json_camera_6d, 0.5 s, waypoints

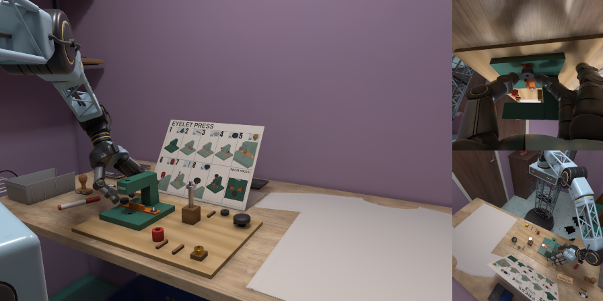R -328 137 965, 41 90 -14, 62 -17 76, 34, tips 0 -30 175, 30 101 174, 0 27 177, -30 110 169. Base. Camera 405, 0 -98 -21
{"arm": {"position": [-0.328, 0.137, 0.965], "rotation": [-0.663, 0.407, 0.628, 0.623, -0.165, 0.764], "gripper": 0.034, "thumb": [0.000, -0.030, 0.175], "index": [0.030, 0.101, 0.174], "middle": [0.000, 0.027, 0.177], "ring": [-0.030, 0.110, 0.169]}, "base": [0.000, 0.000, 0.000]}

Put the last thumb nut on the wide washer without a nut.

{"arm": {"position": [-0.297, 0.046, 0.966], "rotation": [-0.842, 0.334, 0.423, 0.420, -0.087, 0.904], "gripper": 0.052, "thumb": [0.000, -0.039, 0.175], "index": [0.030, 0.124, 0.157], "middle": [0.000, 0.037, 0.177], "ring": [-0.030, 0.124, 0.157]}, "base": [-0.001, 0.000, 0.000]}
